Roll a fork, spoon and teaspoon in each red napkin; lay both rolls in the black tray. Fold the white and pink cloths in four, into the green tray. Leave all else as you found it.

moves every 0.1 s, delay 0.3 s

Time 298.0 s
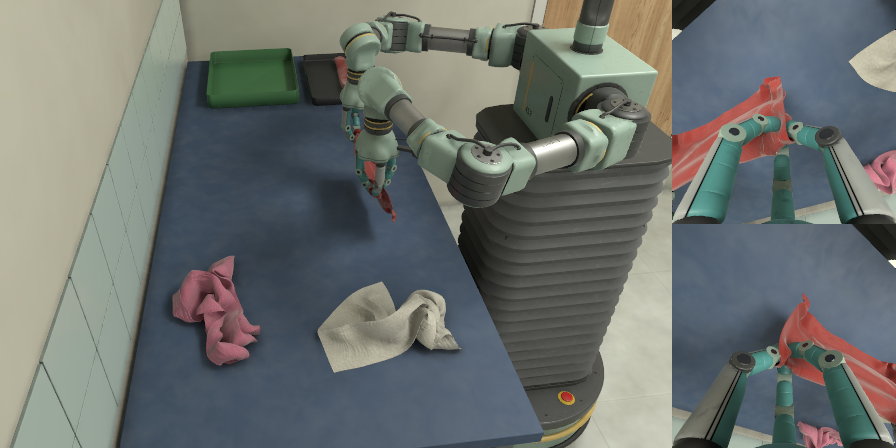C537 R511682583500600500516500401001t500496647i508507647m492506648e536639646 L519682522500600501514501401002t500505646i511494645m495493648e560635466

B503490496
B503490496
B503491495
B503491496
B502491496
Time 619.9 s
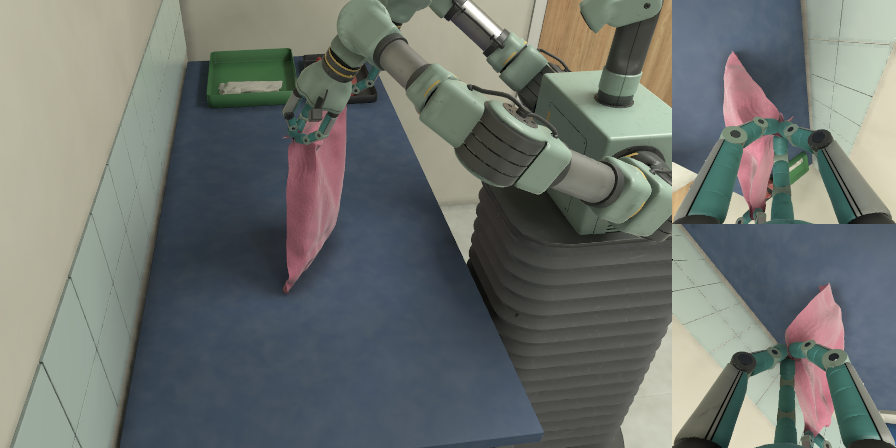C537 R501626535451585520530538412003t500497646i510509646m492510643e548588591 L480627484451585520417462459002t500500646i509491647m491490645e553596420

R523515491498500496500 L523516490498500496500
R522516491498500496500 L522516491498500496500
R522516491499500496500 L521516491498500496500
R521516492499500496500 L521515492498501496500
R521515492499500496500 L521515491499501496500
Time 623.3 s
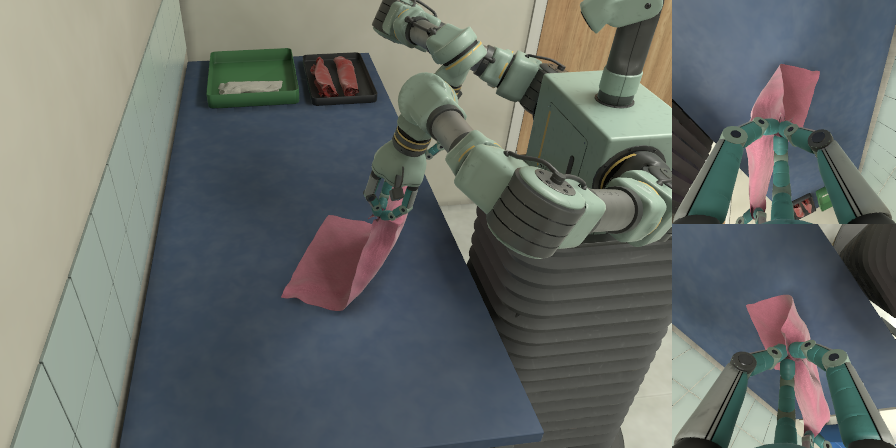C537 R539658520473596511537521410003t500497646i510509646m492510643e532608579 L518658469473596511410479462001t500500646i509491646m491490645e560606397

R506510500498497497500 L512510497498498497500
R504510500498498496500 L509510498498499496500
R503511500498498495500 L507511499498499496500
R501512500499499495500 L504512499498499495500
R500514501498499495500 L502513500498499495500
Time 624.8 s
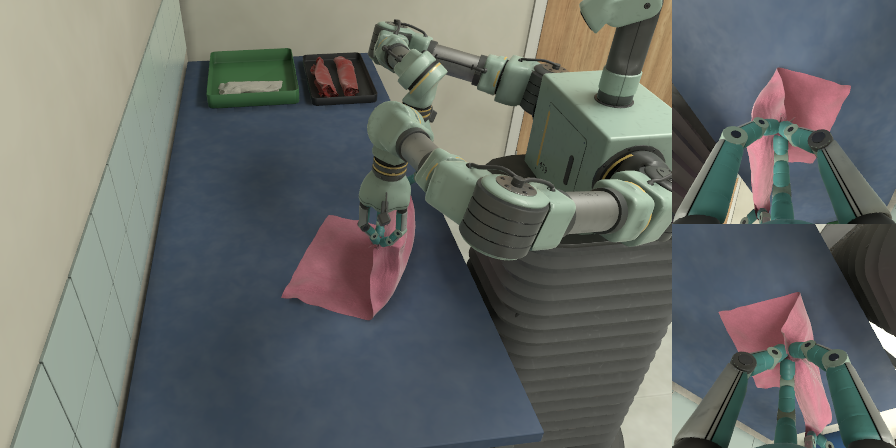C537 R532674522491600503545507411003t500497646i510509646m492510643e531624589 L516674469492600503409493459001t500500646i508491646m491490645e552613405

R476511508500500500500 L476511507499500500500
R477513507 L477513507499500499500
R478514507500500499500 L478513507
R479514507 L478514507500500499500
R479515507500500499500 L479515506500500499500
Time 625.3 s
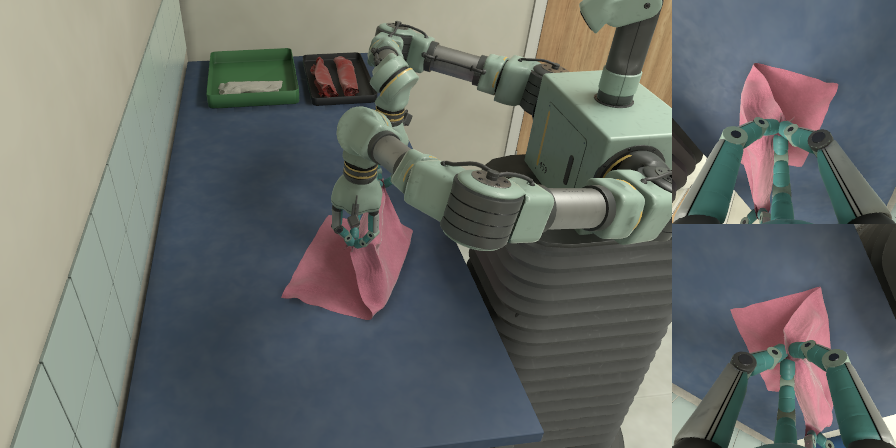C537 R520679526493600502545505411003t500497646i510509646m492510643e533627594 L504679473493600503409494459001t500500646i508491646m491490645e547616413

R480516506500500499500 L480516505
R483516506499500498500 L483516505499500499500
R485516505 L484516505499500499500
R487516505499500499500 L486516504499500499500
R488516504500500499500 L488516503499500499500
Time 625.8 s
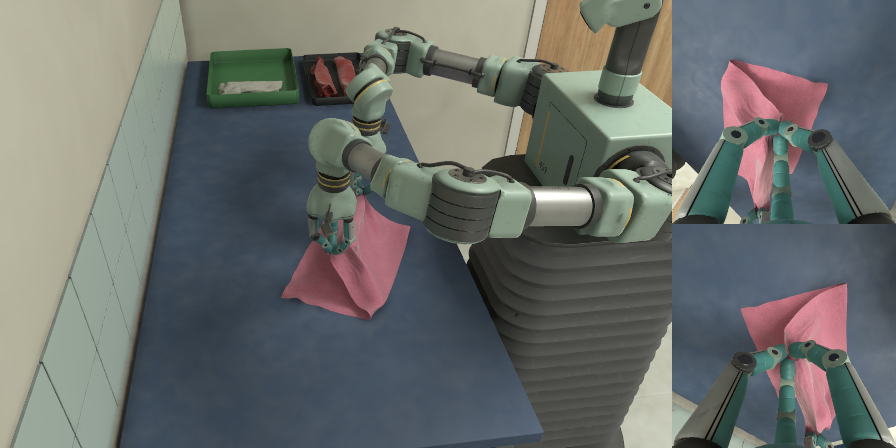C537 R510686529495600502546504411003t500497646i510509646m492510643e533632595 L493686477495600502409496459001t500500646i508491646m491490645e542621422

R489516503500500498500 L490516503499500498500
R491516502 L491516502
R493516502499500498500 L492516502500500499500
R494514502 L494515501500500499500
R496513501 L496514501
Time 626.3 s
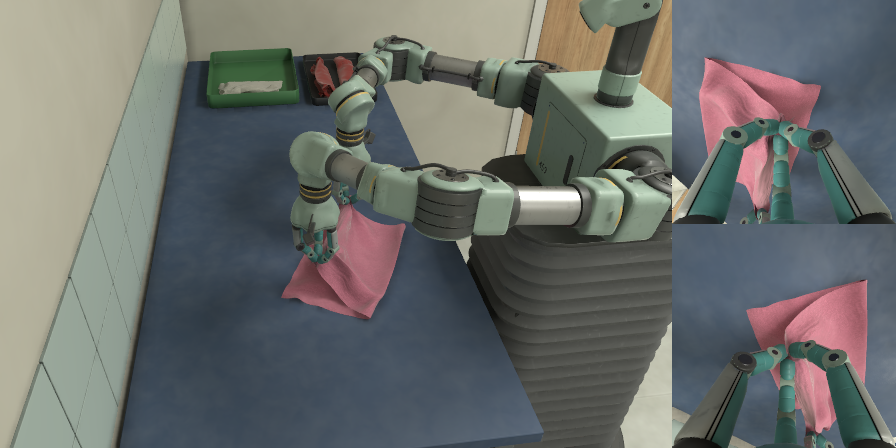C537 R503694532498600501546502411003t500497646i510509646m492510643e533636595 L486694479498600501409498459001t500500646i508491646m491490645e539627431

R497513501 L497513500
R498512500 L498512500
R498512500 L499512499
R499511500 L499511499
R500511500 L500511499
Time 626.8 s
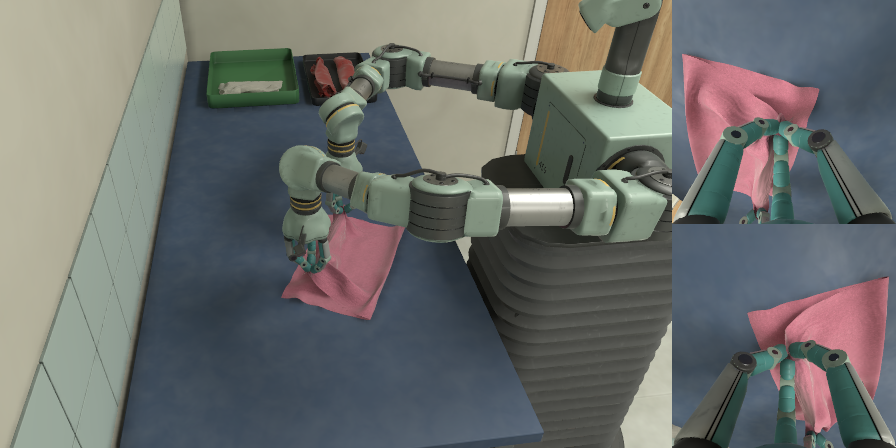C537 R500702533500600500546500411003t500497646i510509646m492510643e532641595 L483702480500600500409500459001t500500646i508491646m491490645e538632436

R501507500 L501507500
hold
L502499499
hold
hold
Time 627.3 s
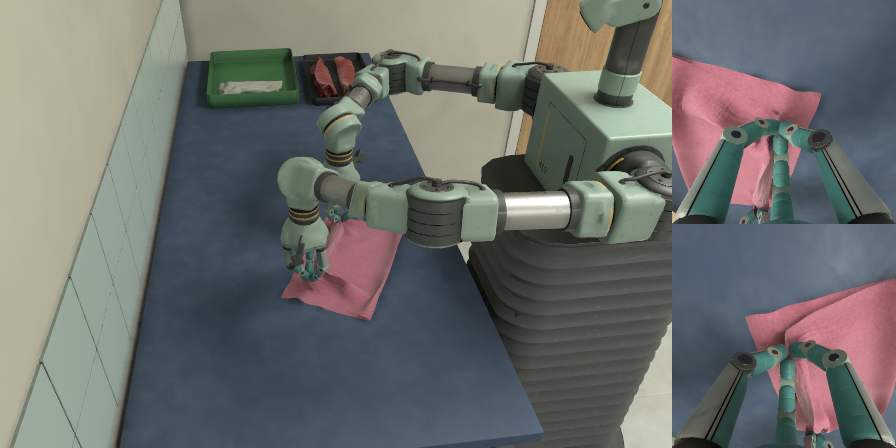C537 R499707533500600500546500411003t500497646i510509646m492510643e532644595 L482707480500600500409500459001t500500646i508491646m491490645e538636437

hold
R502501499 L502501498
R504503499 L503503498500499500500
R505506499 L505506497500498500500
R505507499 L505508497500497500500
R505509499 L505509497500497500500
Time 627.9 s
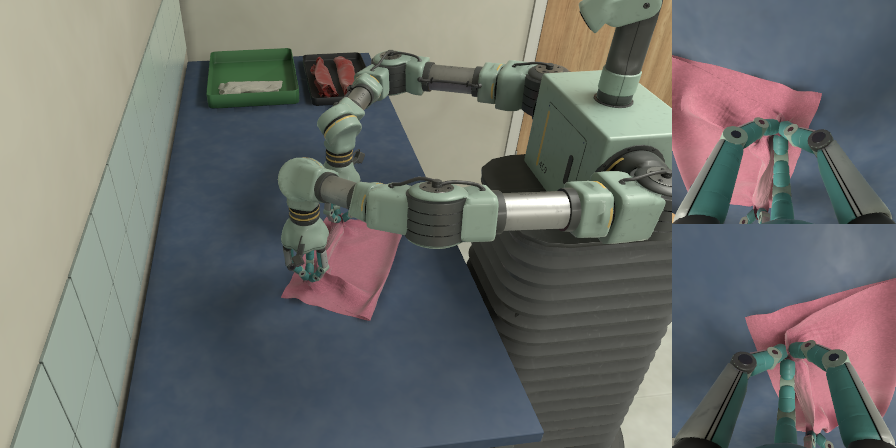C537 R499708533499600500546500411003t500497646i510509646m492510643e533645595 L482708480500600500409500459001t500500646i508491646m491490645e538636437

R504509499 L504509498
R503508500 L503508498500498500500
R501506500 L502506498
R501504500
L501501499
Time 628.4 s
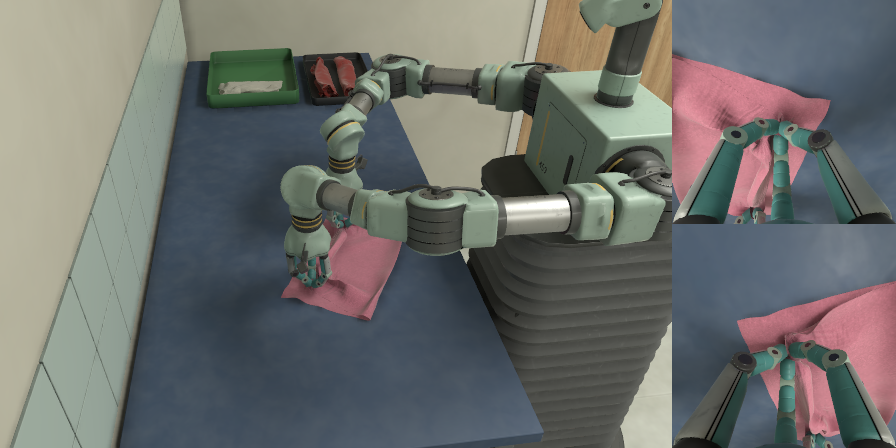C537 R500712532500600500546500411003t500497646i510509646m492510643e533647595 L483712480500600500411500455001t500500646i508491646m491490645e538639436

hold
hold
hold
Rt500515490i480485486m509490493 Lt500485489i481515485m515513488
Rt500498497i494493494m499496499 Lt500503497i495507494m503506496
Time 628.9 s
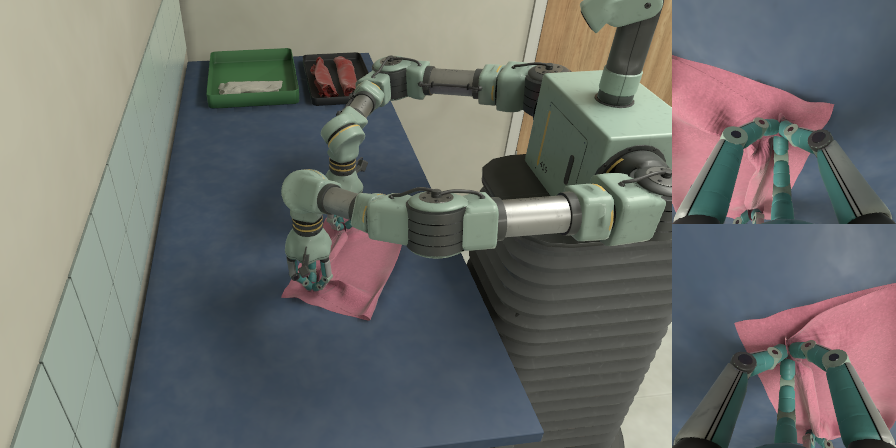C537 R500713532499600500546500411003t500497646i510509646m492510643e533648595 L483713480500600500411500454001t500500646i508491646m491490645e538640436

Rt500479500i511503499m486503503 Lt500522500i513497499m488497501
Rt500475501i517507501m482506504 Lt500525500i519492501m483493502
Rt500476502i518509503m482508504 Lt500526500i519490502m482491503
Ri513507502m491505502 Lt500514500i511494501m490495501
Rt500494500i508505501 Li504498501m497498501
Rt500500499i506503501 Lt500500501
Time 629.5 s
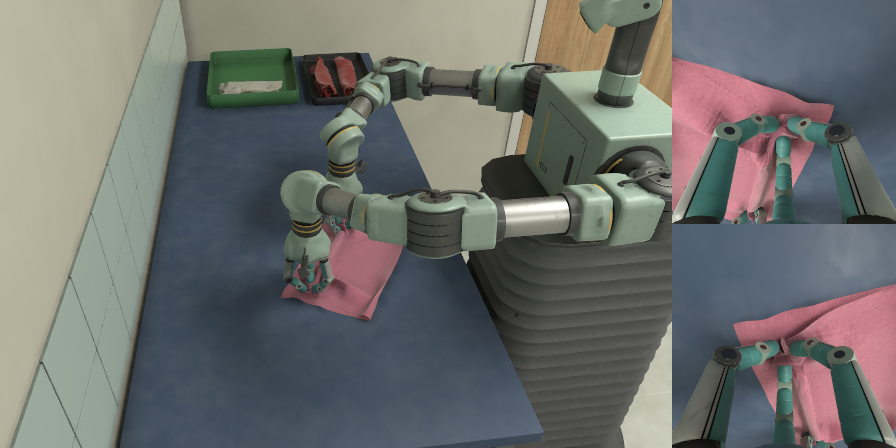C537 R500714533500600500546500411025t500480646i517510645m481511645e533649595 L483714479500600500411500454023t500519646i517490645m482489645e538640436

R501499500 Lt500497500i496503499m505502499
R501499501i501501500m500499500 L501499498t500491498i489507496m511506496
R501499502t500504499i494497498m506496498 L500499497t500489496i485508494m514508494
R501499503t500500501i498499500m500499500 L499499496t500493498i492504497m508505497
R501499504t500503500i495497499m505497499 L499498496t500498501i498501501m501501501
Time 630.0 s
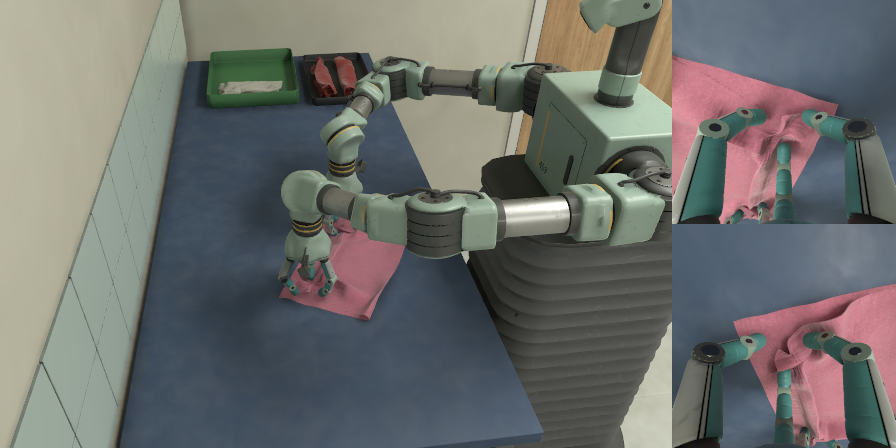C537 R500714533500600500546500411048t500468646i529517646m473516647e533649595 L483714479500600500411500454045t500531647i527485647m474485647e538640436

R501499504t500499501i501500501m497502501 L499498496t500501502i503499503m497499503
R500499504 L499499496t500502501i503499502m497498502
R500498503 L498499496t500501500i501499501m499499501
R500499504i502500501 L498499496t500500501i501499501m499499501
R500499504t500499500i502500501 L498499496t500500501i501499501
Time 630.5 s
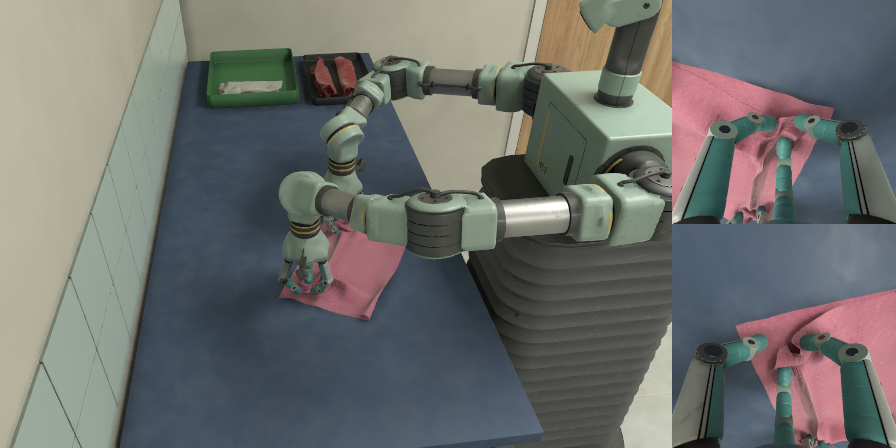C537 R500714534500600500546500411041t500471646i525515646m476514646e534648596 L482714478500600500411500454024t500522645i516491644m483490644e538640436

R500499504i502500501 L499499496t500501501i501499501m499500501
R501499504i503500501m499500500 L499499496
R501499503 L499498496
R501499503i503500500 L499499497
R500499503 L499499497
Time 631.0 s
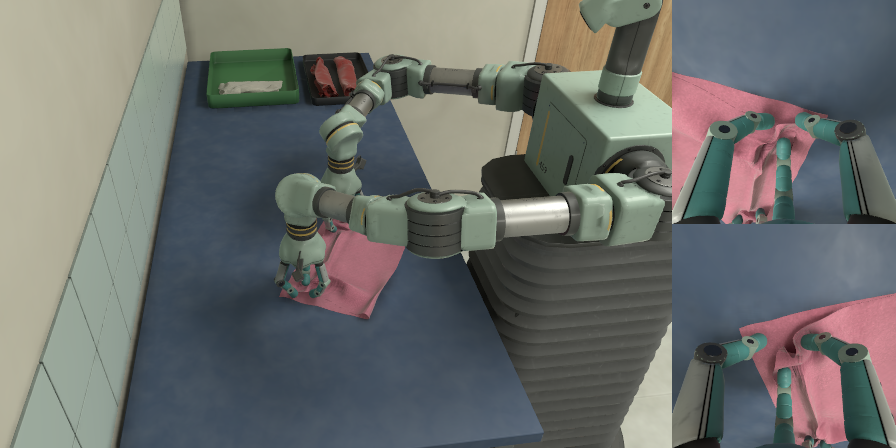C537 R500714536500600500546500411045t500469647i526516647m473516647e534648598 L481714477500600500411500454028t500524646i518489646m481489646e538640436

Rm500499500
hold
hold
Ri501499500
hold
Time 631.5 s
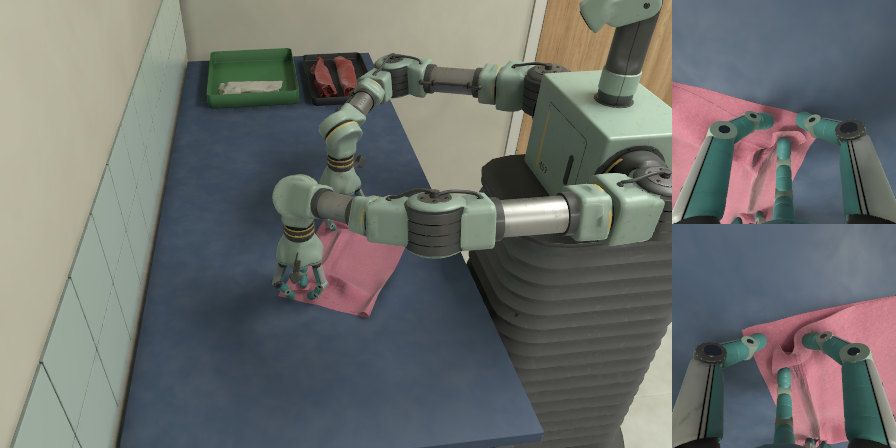C537 R500714538500600500546500411047t500469647i527516647m473516647e535648599 L480714476500600500411500454029t500524646i519489646m481489646e538641437

hold
Rm501499500 L503499499
Ri500499501
R502499499 L502498498
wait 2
Rm500501500
R501498499 L502497499
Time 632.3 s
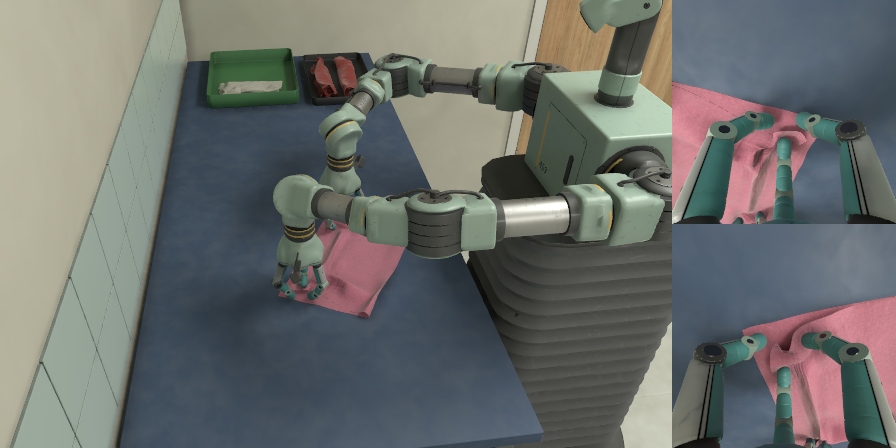C537 R500713538500600500546500411045t500469647i527515647m474515647e535648599 L480714475500600500411500454029t500524646i519489646m481489646e538640436

R501494499 L502493499
R501488499 L502488499
R501483499 L502484500
R501480499i499501499 L502480500t500503501i505497501m496497501
R501478499 L502478499t500507501i508496501m493495501
R502478500 L502478499t500506500
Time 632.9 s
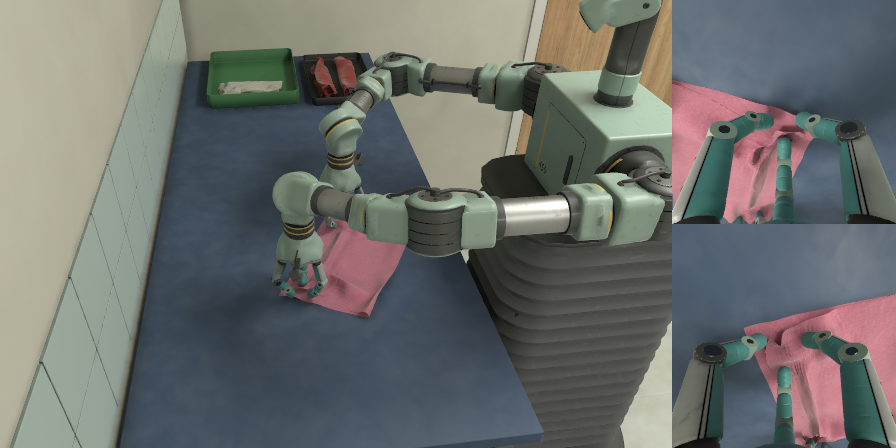C537 R500711538500600500546500411046t500469647i528515647m474516647e535647599 L480711475500600500411500454029t500524646i519489646m481489646e538639436

R501478500 L502479499
R501481499 L502481499i502499500
R501484499 L502484499
R502488499 L502488499
hold
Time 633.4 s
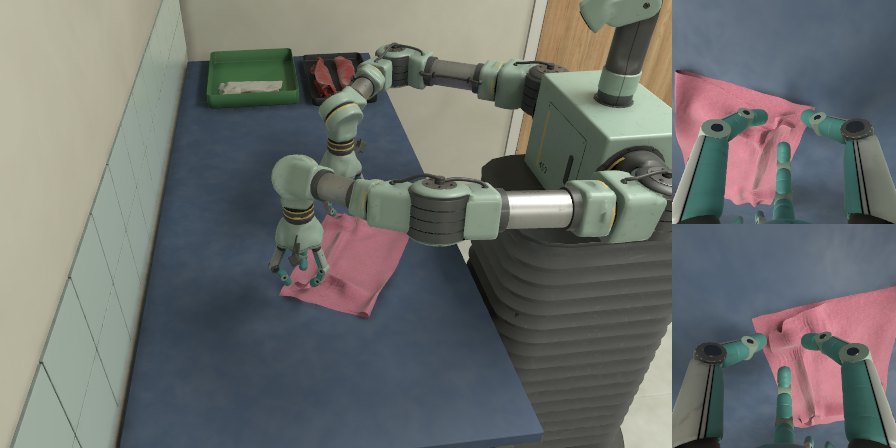C537 R500702538499600500546500411046t500469647i527516646m474516647e535642599 L480702475500600500411500454045t500531647i526485647m474485647e538633435

hold
hold
R500500498499500499500 L503500501501500500500
R500501497497500498500 L504502502503500500500
R500503495495500497500 L505504503505500500500
R500503495494500497500 L505504503506501500500
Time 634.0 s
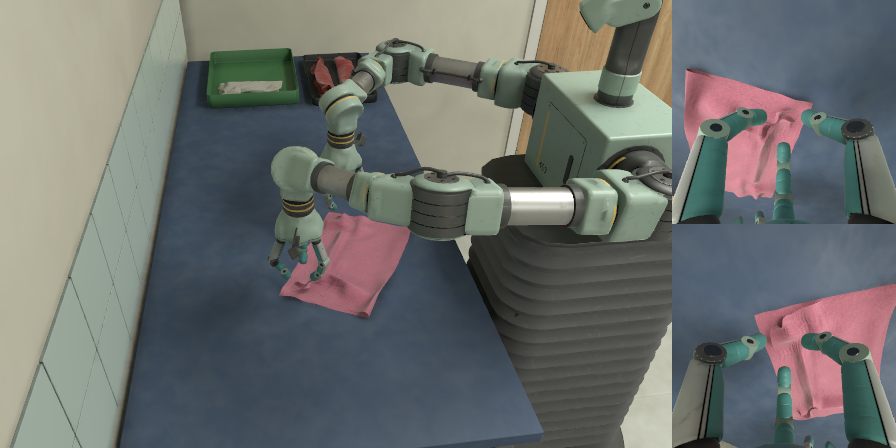C537 R500699538499600500546500411046t500469647i527516646m474516647e535639599 L480699475500600500411500454045t500531647i527485647m474484647e538631435

R500504495494500497500 L506505504508501499500
R501504495493500497500 L506506505509501499500
R500505493492500496500 L507507506509501499500
R500507493491500496500 L507508507510501500500
R500506492491500496500 L507508506510501500500
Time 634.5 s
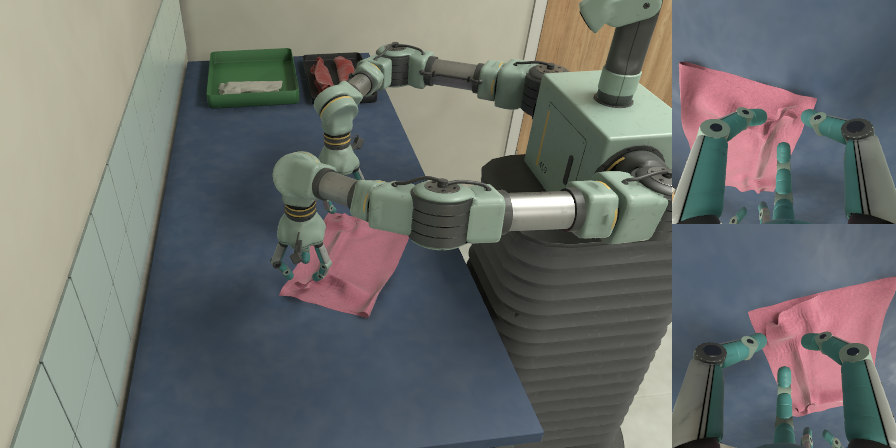C537 R499700536504600493546492411046t500469647i527516646m474516647e535642600 L481701477501600508411504455045t500531647i527485647m474484647e538633432

R500507493491500496500 L507508506510501499500
R500506493492500496500 L506507506510501499500
R500508495493500496500 L506508506509501499500
R501510496495500497500 L505511503
R501513497 L504514501
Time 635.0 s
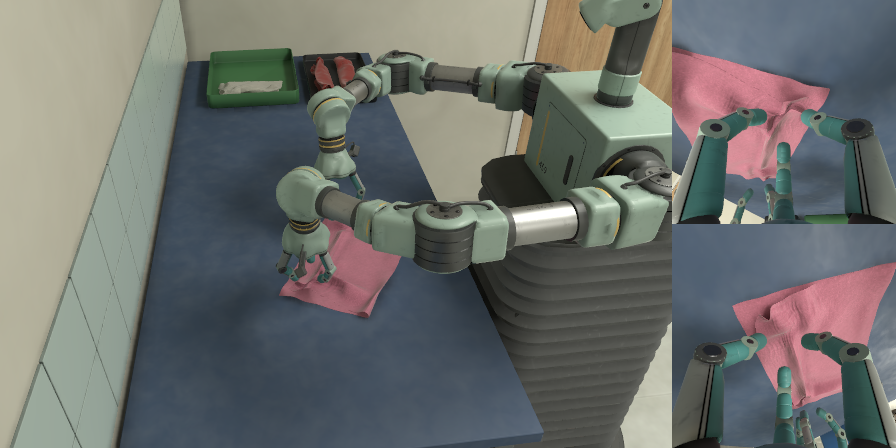C537 R499704533510597479545477414046t500469647i527516646m474516647e536648601 L483705481502597523410512458045t500531647i527485647m474484647e540639426

R502514498 L502514500501500500500
R501513499 L501513500
R501508500 L502508499
hold
hold
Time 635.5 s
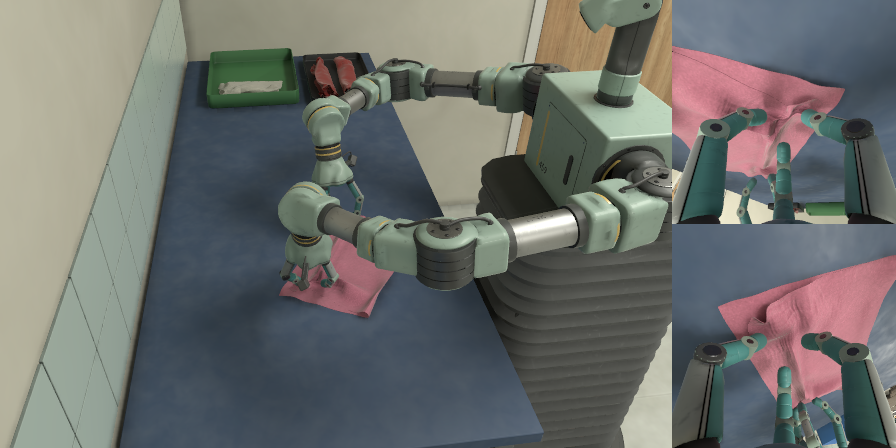C537 R499709531514595472544469416046t500469647i527516646m474516647e537653601 L485710483503595530410516460045t500531647i527485647m474484647e540645424

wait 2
L501499499
R501500501 L500499498500501500500
R501500502t500498500 L500499497t500501500
R501500503t500498501 L500499496500502501500
R502499504t500497501 L499499496500502501500i502500500
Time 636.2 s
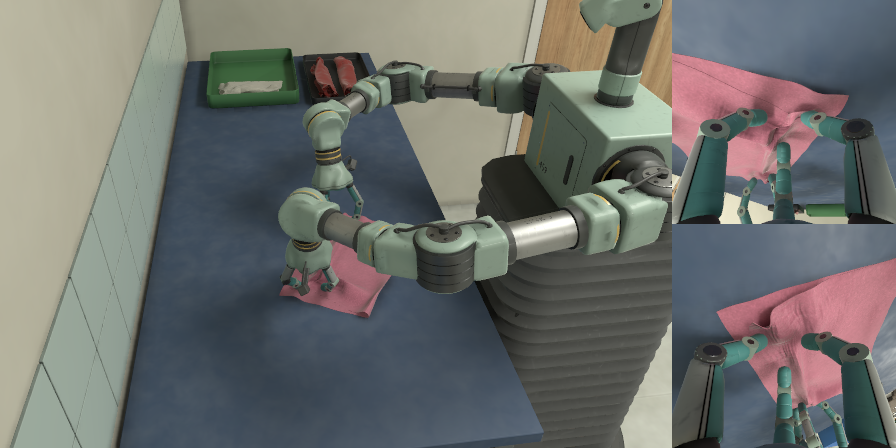C537 R499711531514595473544469415045t500470646i527516646m474516647e537654601 L485713483503595531410516460045t500530646i526485647m474484647e540647424

R502499504 L499499495500503500500
R502499505t500496501 L498499495500503500500i502500500
R501499505t500496501 L499499494500503500500
R501499506 L498499494500503500500
R501499505t500495501 L498499494500503500500
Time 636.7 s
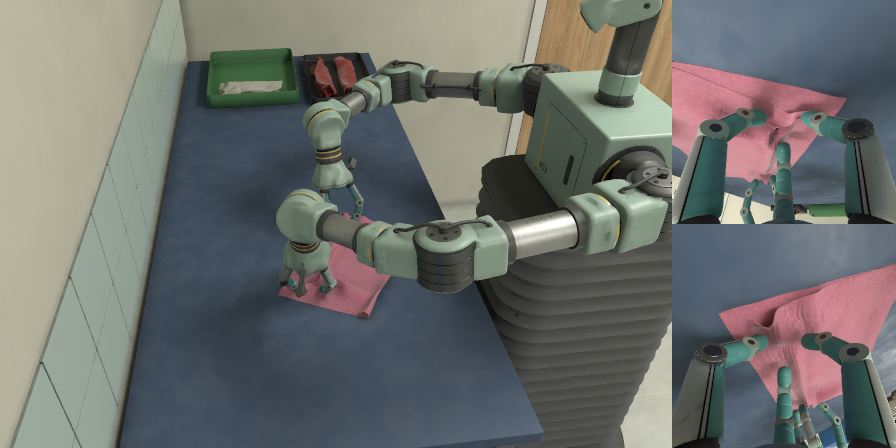C537 R499712533514595473544469415044t500471646i527516646m474516647e537654602 L484713482504595531409516462046t500531646i526484647m474484647e540646425

R501499505 L498499495500503500500t500501501
R501499504 L499499495500503500500
R501500504 L500499496500503500500
R501500504 L500500496
R501500503t500496502 L500500496500502501500
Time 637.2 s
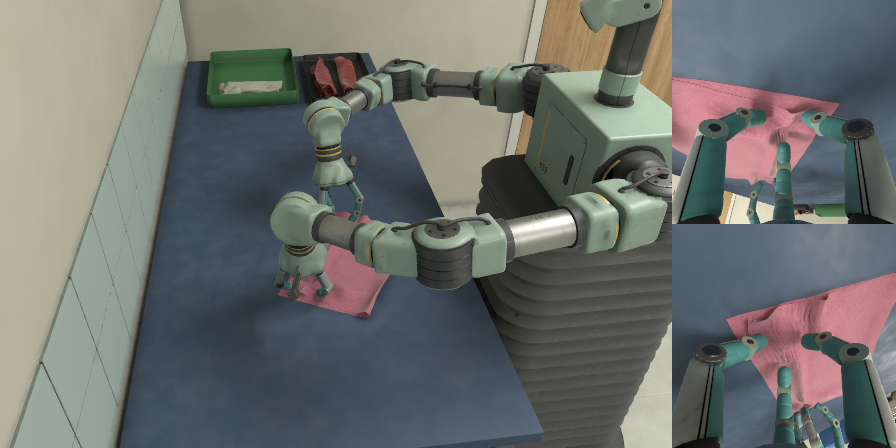C537 R499711535514595473544469415045t500470646i527516646m474516647e538654603 L482713479506595530407516467046t500531646i527484646m474484647e540646426

R501500503 L500500496
Rt500495502 L500499497500501500500i501501500
hold
Rt500494501 Lt500503500
hold
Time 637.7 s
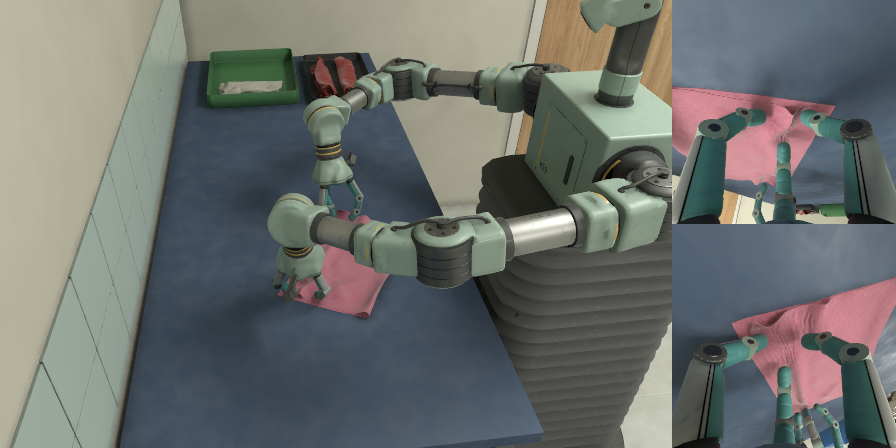C537 R499711537514595472544469416045t500470647i527516646m474516647e539653605 L482713478506595530406515471045t500530647i527484646m474484647e540646427

Rt500493501
R501498501t500489501i504502500m496502500 Lt500507500i504499500m496498499
R501493501t500487501i505502500m495502500 L502494499t500508500i506498500m495498499
R501486500t500488501i504502500 L502488499t500508501i506497501m496498500
R501482499500499500500t500492501 L503482500t500503500i504498500
R500480498500498501500t500502500 L505481501500499500500t500498500i500499500
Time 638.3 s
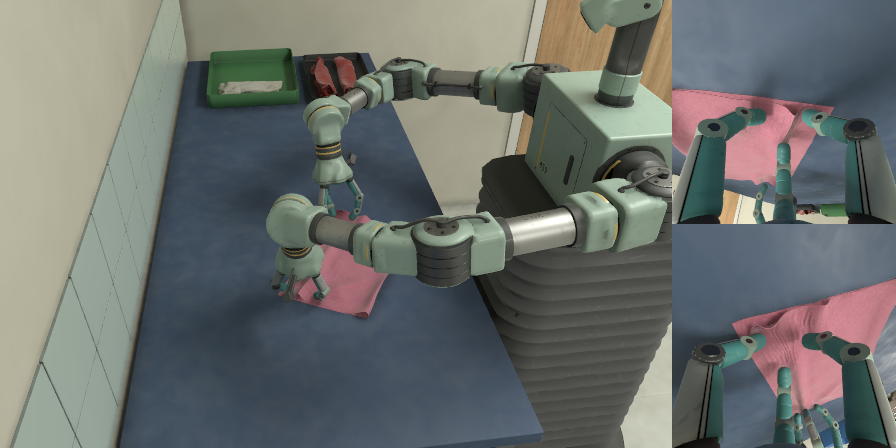C537 R499711537514595473544469416050t500466646i528517646m472517647e539653605 L482713478507595530406516471050t500533646i528484646m472483647e540646427

R498484497501496502500t500506499 L508483502499498501500
R497488495502494503500t500506499 L512485503497496501500i498500500
R494492494502492503500t500504499 L518488504496495501500
R493494494503491504500t500502500 L522489506494493500500
R491494493503489504500 L525490507494492500500
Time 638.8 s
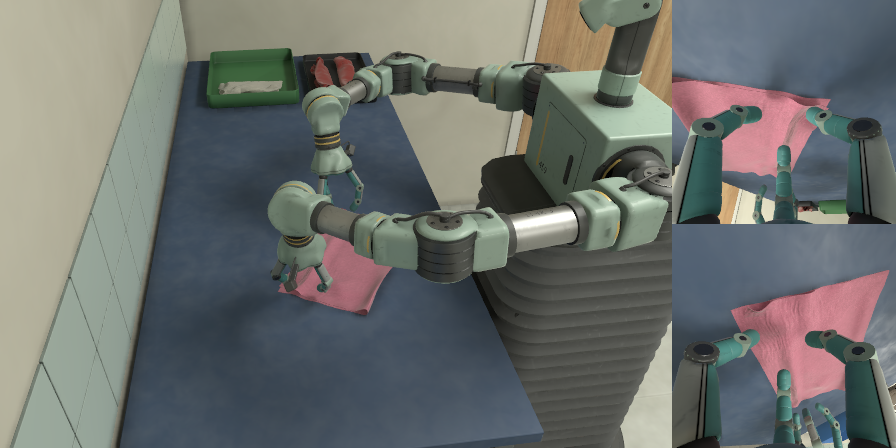C537 R498705537514595474547470417058t500461647i531518646m469518647e538650605 L483706478506595529406515469057t500537647i532482647m469482647e540642425

R491494492503488505500 L528490508493492500500
R490494492503488505500 L530490509493491500500
R490494492503487506500 L530490510492491501500
R489494492504487506500 L531494514493492500500
R490495490504486506500 L532497517494493500500
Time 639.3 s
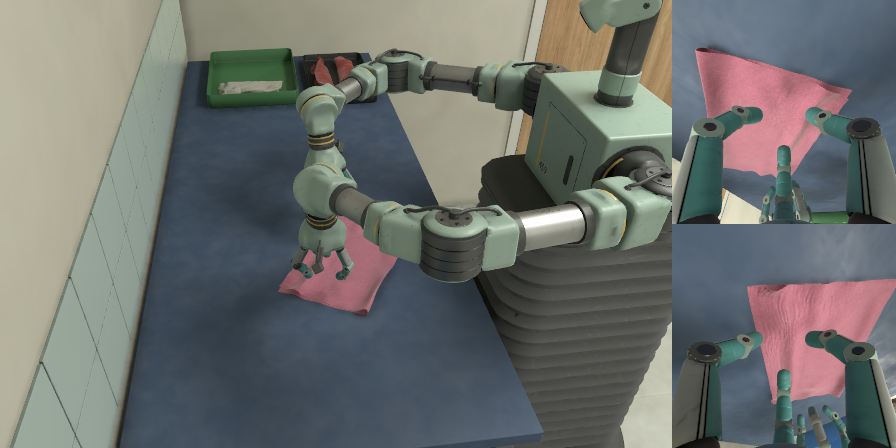C537 R494702534512597480562477425056t500464647i531518646m469518647e535646599 L493702481502598520410511457056t500536647i531482647m469482647e541637420

R490498488504486505500 L532502520495494499500
R492501486504486504500 L530503521496494500500
R493503485504487504500 L530504521496494500500
R494504485504488504500 L529503520497495500500
R494504486504489503500 L527503518497495499500
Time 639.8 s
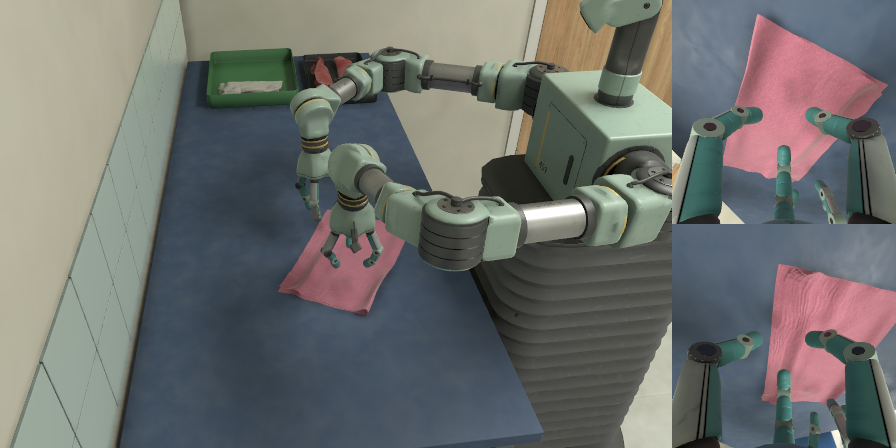C537 R488701530507599488578487439056t500464647i531518646m469518647e531642592 L507700488500599510416506446056t500536647i531482647m469482647e541632421

R495504487504489503500 L525503517497495499500
R495503488503490503500 L523503515497496499500
R496502489503491503500 L521503514497497500500
R496501490503492503500 L519502513498497500500
R497502491503492502500 L518501512498497500500
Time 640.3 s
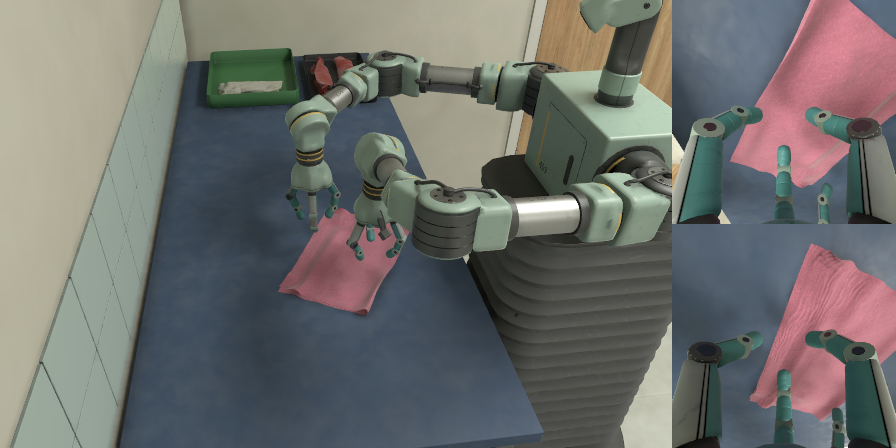C537 R485704524504600495589494454056t500464647i531518646m469518647e527640583 L519702497500600505421503438056t500536647i531482647m469482647e540632427

R497502491502493502500 L516501510498497500500
R498502492502494502500 L514501509498497500500
R499500495501496501500 L510501505
hold
L502499500
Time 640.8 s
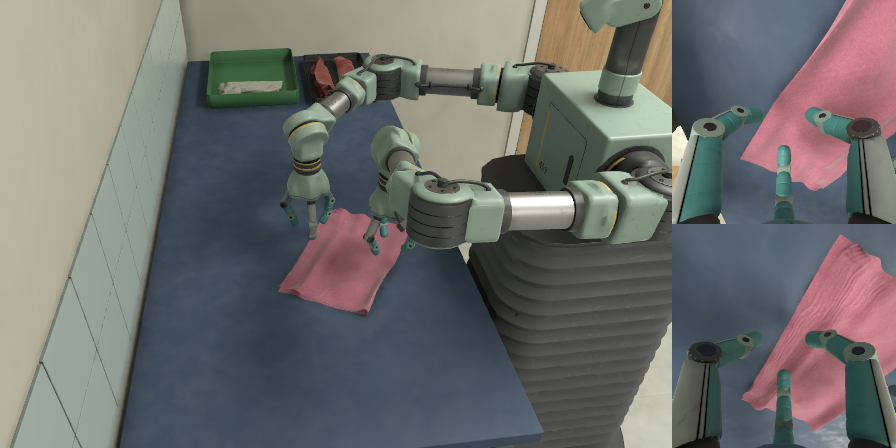C537 R482705520501600499594499466056t500464647i531518646m469518647e526639576 L527704503500600501424500435056t500536647i531482647m469482647e538633434

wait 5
L501499500
hold
hold
R501500500 L501502499
R500502501 L501506499
R499504503 L501511498
R498505504 L500514498
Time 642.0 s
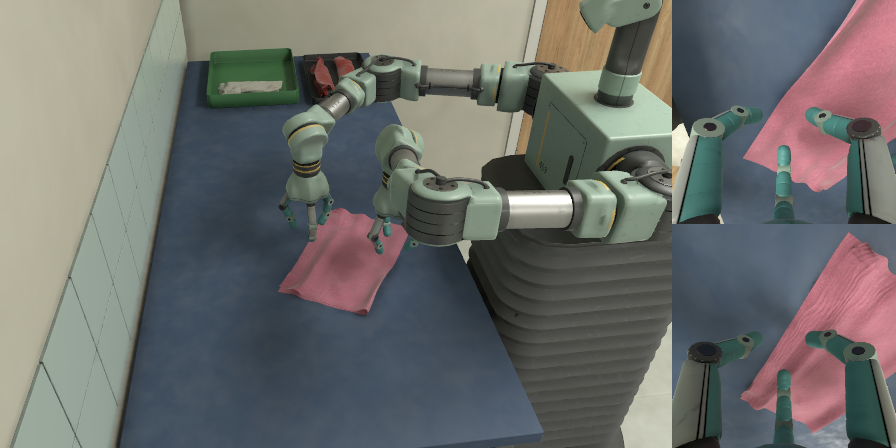C537 R482705519500600500595500468056t500464647i531518646m469518647e525639575 L528704504500600500425500434056t500536647i531482647m469482647e538633436

R497505504 L500515498
R497505503 L501515498
R498504503 L501513498
R500503502 L501510499
L501505499
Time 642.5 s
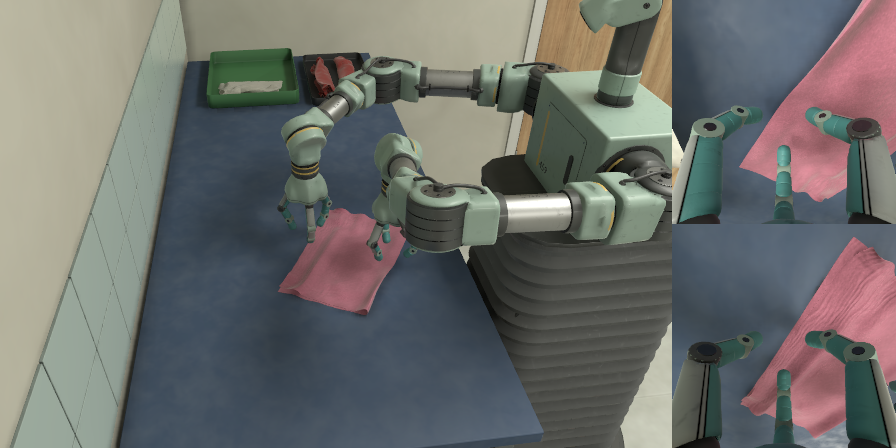C537 R481708521500600500595500468056t500464647i531518646m469518647e526641575 L528710504500600500425500434056t500536647i531482647m469482647e538637436

hold
L502500499
hold
hold
L503500499
L505500498
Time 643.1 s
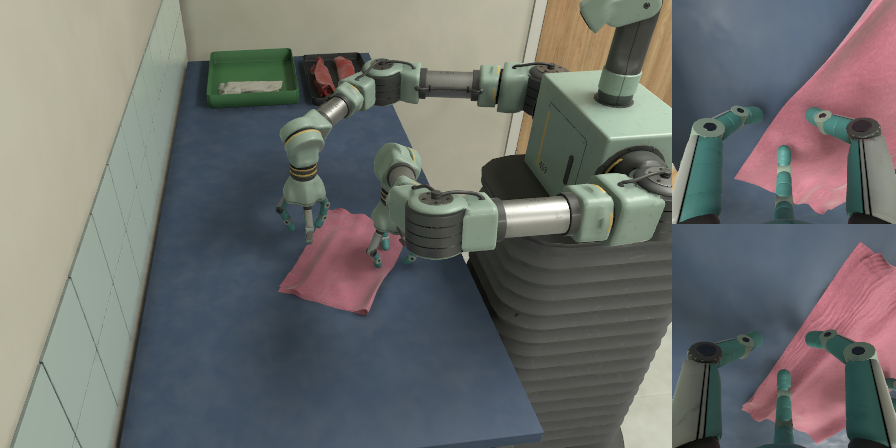C537 R480709522500600500595500468056t500464647i531518646m469518647e526642575 L528714503499600500425500434056t500536647i531482647m469482647e538640435

L507500497
L508500497m500499500
L509500497
L510500497
L509500497
L507500497m500498500
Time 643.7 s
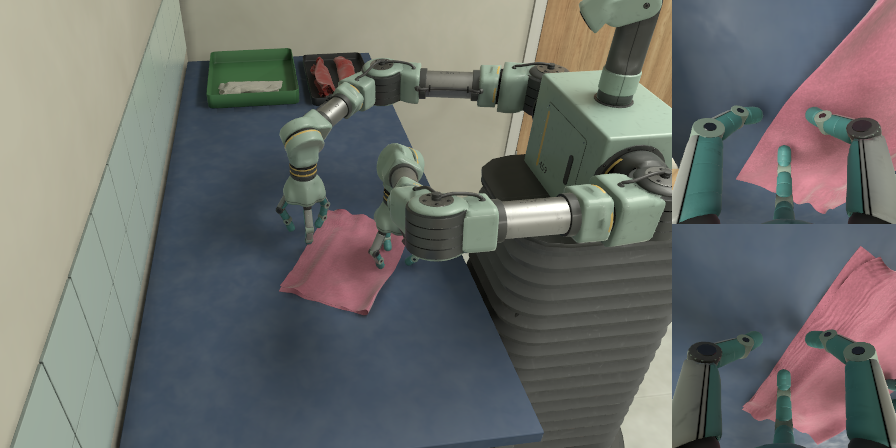C537 R480709522500600500595500468056t500464647i531518646m469518647e526642575 L529714503499600501425500434056t500536647i531482647m469483646e538640435

hold
hold
Li501500500m500499501
R501499500 Lt500499500
hold
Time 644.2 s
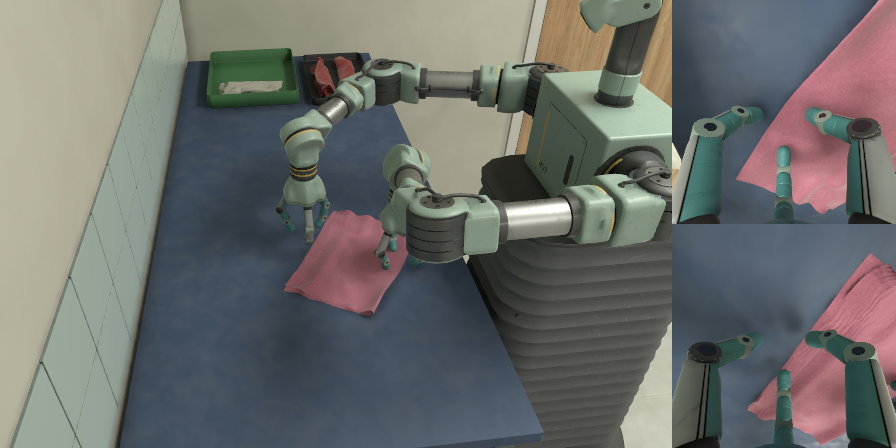C537 R480709522500600500595500468056t500464647i531518646m469518647e526642575 L532714502499600500425500434056t500536647i531482646m469482647e538640434

L502500499
R502501499
R503504499
R504508499 Lt500501500
R504510499
R504509498
R503507498
R503504499 Lm500499500
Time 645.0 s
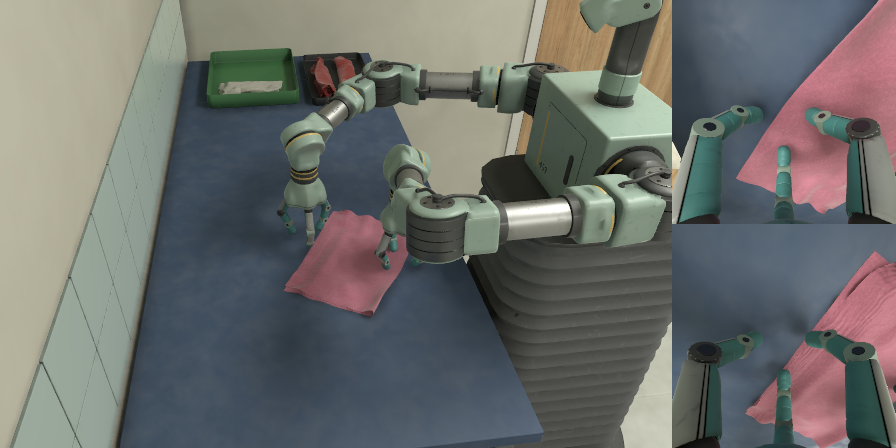C537 R480712522500600500595500468056t500464647i531518646m469518647e526643575 L532714502499600501425500434056t500536647i531482646m469482647e538640433

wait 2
Ri500501501 Lm500500501
Rm500502501
hold
L502500498
L504500498
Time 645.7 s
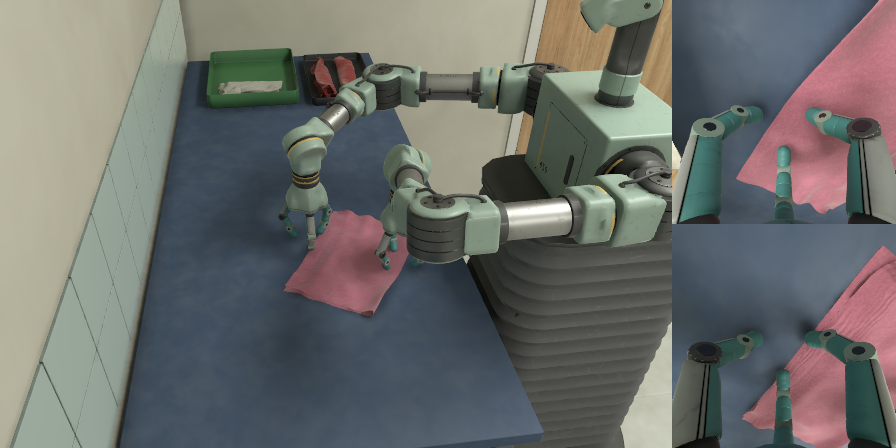C537 R481714522500600500595500468055t500464647i531517646m469517646e526645575 L532714502499600501425500434056t500536647i531482646m469482647e538640434

L505500498m501500500
Ri500502501 L506500497m501499500
Rm499502500 L507500497
L508500497
L508500497
Ri501501501 L507500497
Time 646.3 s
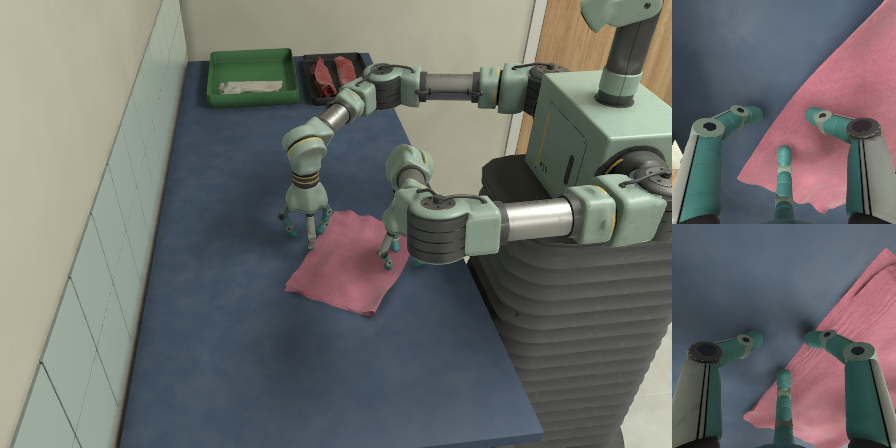C537 R481714522500600500595500468055t500464647i531518646m469518647e526645575 L534714502499600501425500434056t500536647i531482646m468482647e538640433

Rm499501501 L506501497m502499499
L505501498m502498499
Ri502501501 Lm503498499
L503500499m503498500
Lt500499500
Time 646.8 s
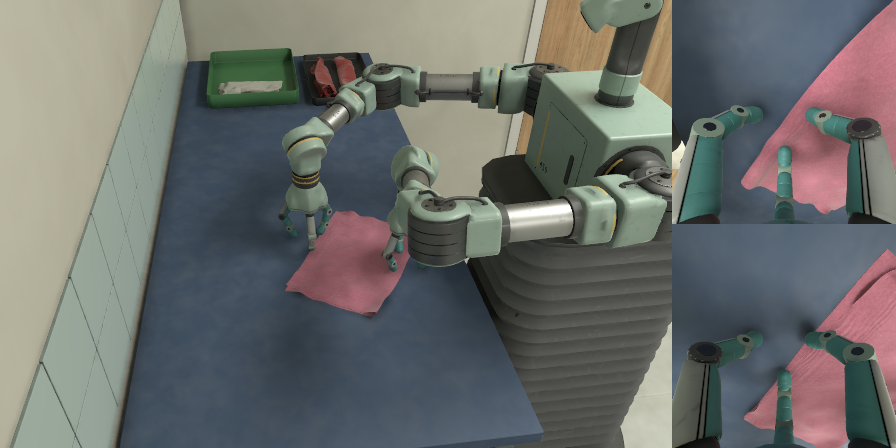C537 R481714522500600500595500468056t500464647i530518646m469518646e526645575 L536714501499600501425500434057t500536647i531482646m467483646e538640432

Ri502500501
hold
Lm500500501
R501501501496500500500 Lm500501501
R501500501493500499500i502500501
R501500501493500499500i502500501m499500500
Rm500499500
hold
